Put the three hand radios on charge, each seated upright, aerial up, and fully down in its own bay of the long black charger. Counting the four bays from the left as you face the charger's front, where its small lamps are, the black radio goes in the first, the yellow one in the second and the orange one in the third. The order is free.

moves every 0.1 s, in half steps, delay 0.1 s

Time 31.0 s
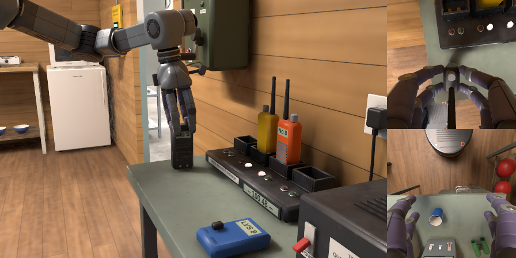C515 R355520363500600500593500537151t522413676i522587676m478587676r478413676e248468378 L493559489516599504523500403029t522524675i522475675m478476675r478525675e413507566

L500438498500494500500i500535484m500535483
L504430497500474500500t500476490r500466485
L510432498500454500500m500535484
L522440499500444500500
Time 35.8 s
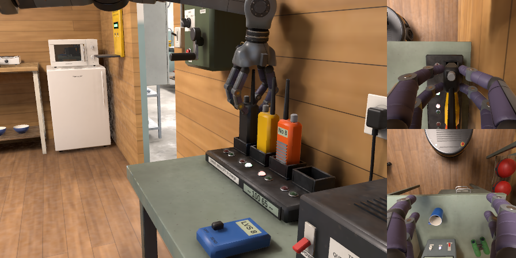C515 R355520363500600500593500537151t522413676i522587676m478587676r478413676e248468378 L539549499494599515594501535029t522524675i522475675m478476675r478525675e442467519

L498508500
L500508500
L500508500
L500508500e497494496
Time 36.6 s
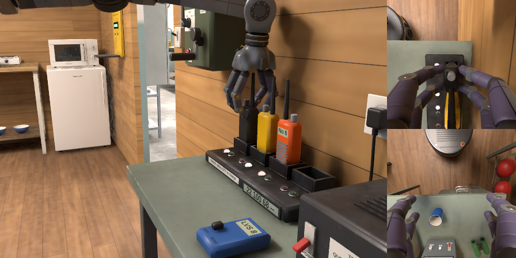C515 R355520363500600500593500537151t522413676i522587676m478587676r478413676e248468378 L539551499494599515594501535029t522524675i522475675m478476675r478525675e442467518

hold
hold
L500500502t500480492i500528488m500527489r500473489
Lt500492498i500511497m500511497r500489497
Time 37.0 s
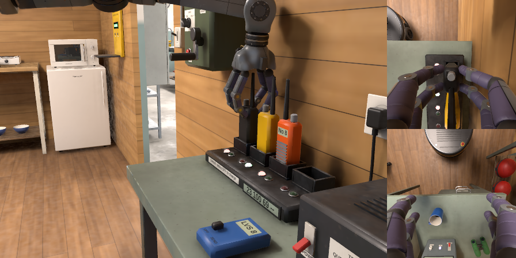C515 R354520363500600500593500537151t522413676i522587676m478587676r478413676e248468378 L539551499494599515594501535029t522524675i522475675m478476675r478525675e442467518

Lt500501500i500499500m500499500r500501500
Lt500502500i500498500m500498500r500502500
Lt500503500i500497500m500498500r500503500
Lt500504500i500497500m500497500r500503500
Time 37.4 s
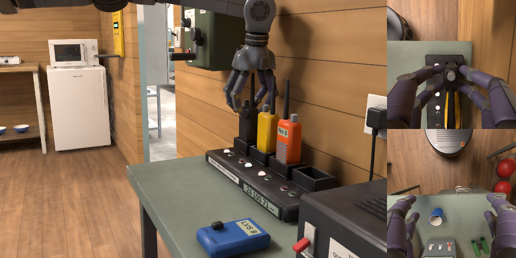C515 R354520362500600500593500537151t522413676i522587676m478587676r478413676e248468378 L539551499494599515594501535035t522527676i522472676m478473676r478528675e442467518

Lt500508500i500493500m500491500r500507500
hold
Lm500494500
Lm500498500
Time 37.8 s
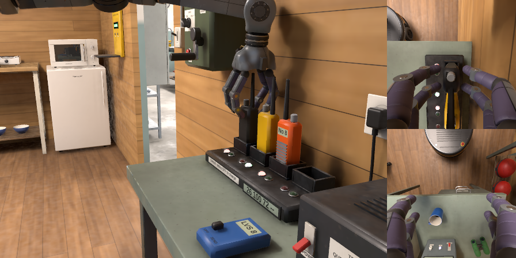C515 R354520363500600500593500537151t522413676i522587676m478587676r478413676e248468378 L539551499494599515594501535048t522534676i522466676m478465676r478534675e442467519

hold
hold
L500498500
L500488498
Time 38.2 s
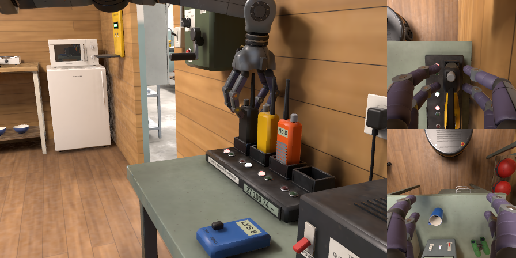C515 R354520363500600500593500537151t522413676i522587676m478587676r478413676e248468378 L539551499494599515594501535049t522535676i522466676m478465676r478534675e442467518

L500474498t500504500i500496500m500496500r500504500
L501452496t500508500i500492500m500493500r500508500
L501428494m500493500
L502406489
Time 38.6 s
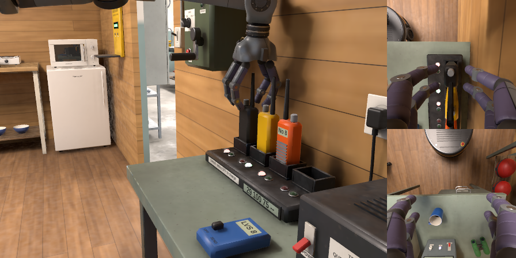C515 R355520363500600500593500537151t522413676i522587676m478587676r478413676e248468378 L540541498494599515594500535062t522541676i522460676m478460676r478540675e442464519

L501394487
L499392486
L495398485
L484430481
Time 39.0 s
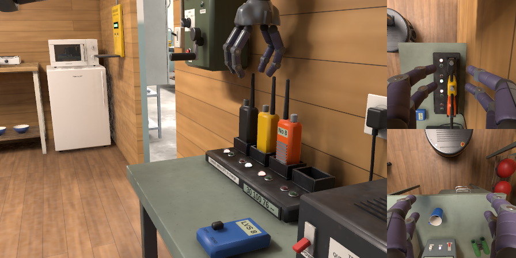C515 R354520362500600500593500537151t522413676i522587676m478587676r478413676e248468378 L540517495494599515594500535065t522542676i522458676m478458676r478542675e441456515

L472464475
L466482474
L466484473
L463484469
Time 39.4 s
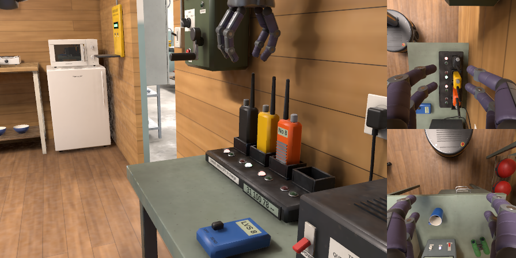C515 R355520363500600500593500537151t522413676i522587676m478587676r478413676e248468378 L533511490494599515594500535065t522542676i522458676m478458676r478542675e440452522

L453490463
L446494458
L441494455500502500500
L437494452
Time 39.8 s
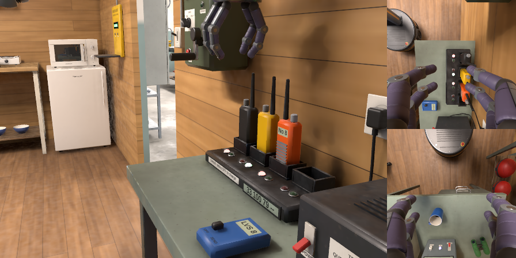C515 R354520362500600500593500537151t522413676i522587676m478587676r478413676e248468378 L524509482495599515594500535065t522542676i522458676m478458676r478542675e439452529

L437494452
L447494460e495494513
L464496473e495482505
L481498486
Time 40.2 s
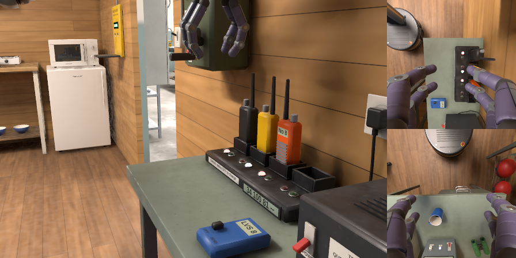C515 R354520362500600500593500537151t522413676i522587676m478587676r478413676e248468378 L512508472495599515594499534065t522542676i522458676m478458676r478542675e438454534

L491500494
hold
hold
hold
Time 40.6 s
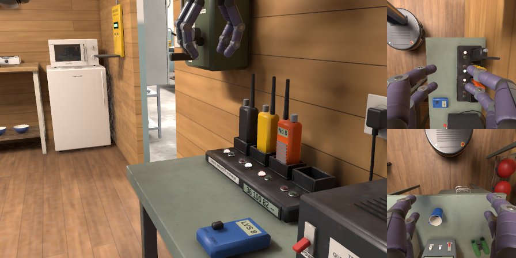C515 R355520363500600500593500537151t522413676i522587676m478587676r478413676e248468378 L510508471495599515594500534065t522542676i522458676m478458676r478542675e437453535

hold
hold
hold
hold
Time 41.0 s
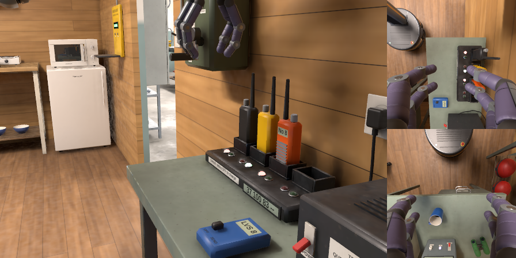C515 R354520363500600500593500537151t522413676i522587676m478587676r478413676e248468378 L510508471494599515594500534065t522542676i522458676m478458676r478542675e437453534

hold
hold
hold
hold
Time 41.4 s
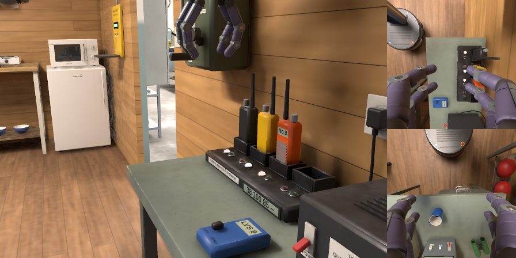C515 R354520363500600500593500537151t522413676i522587676m478587676r478413676e248468378 L510508471494599515594500534065t522542676i522458676m478458676r478542675e437453534

hold
hold
hold
hold
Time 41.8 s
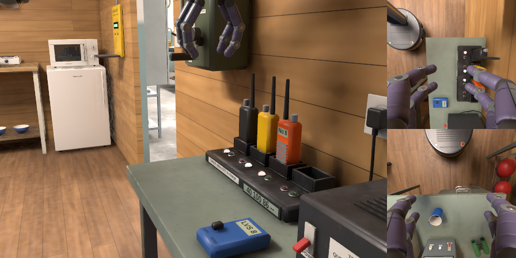C515 R354520363500600500593500537151t522413676i522587676m478587676r478413676e248468378 L510508471494599515594500534065t522542676i522458676m478458676r478542675e437453534

hold
hold
hold
hold
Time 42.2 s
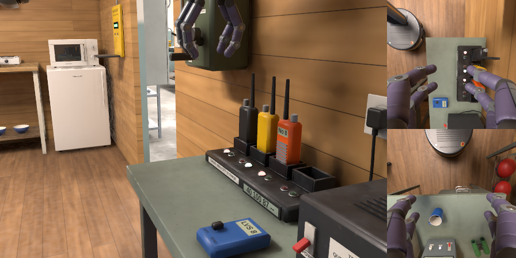C515 R354520363500600500593500537151t522413676i522587676m478587676r478413676e248468378 L510508471494599515594500534065t522542676i522458676m478458676r478542675e437453534

done
